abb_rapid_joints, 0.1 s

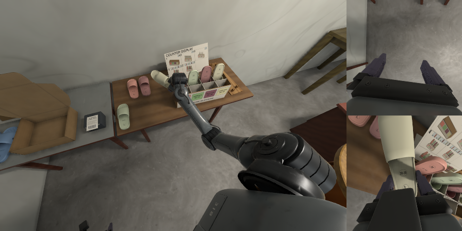R joints 19 13 9 96 32 -83 -52, 593 -485 983, 49 -32 -81, 6 -91 40, 62. L joints -29 7 0 133 31 -83 121, 326 328 867, 35 14 -93, -48 -82 -30, 94. Torso joints 470. Base. Head -49 60. Camera 204 -50 1586, 33 -37 -87, -75 -66 0
T_ROB_R: MoveAbsJ [19.3,13.5,8.6,96.1,31.6,-82.9,-52.2], vmax, fine, tool0;
T_ROB_R: g_MoveTo 61.9;
T_ROB_L: MoveAbsJ [-28.9,6.7,-0.1,133.0,30.7,-83.1,120.6], vmax, fine, tool0;
T_ROB_L: g_MoveTo 94.0;
Set_torso [469.9];
Set_base [0.0,0.0,0.0];
Set_head [-48.6,60.2];

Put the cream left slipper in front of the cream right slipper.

T_ROB_R: MoveAbsJ [17.8,13.9,13.6,99.4,22.5,-80.9,-61.8], vmax, fine, tool0;
T_ROB_R: g_MoveTo 58.0;
T_ROB_L: MoveAbsJ [-28.9,6.8,-0.2,133.0,30.7,-83.1,120.7], vmax, fine, tool0;
Set_base [0.2,-0.1,0.0];
